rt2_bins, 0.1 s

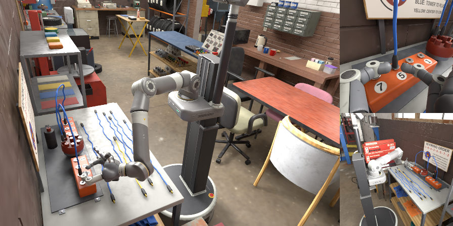R 743 301 95, 85 -49 -18, -50 -87 0, 19, tips 0 -23 157, 30 126 156, 0 20 159, -30 126 156. Base. Camera 765 1181 904, -39 -77 -50, -91 41 7

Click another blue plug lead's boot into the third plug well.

0 114 132 131 138 139 119 219 128 128 128 128 128 128 128 128 128 128 128 128 128 128 128
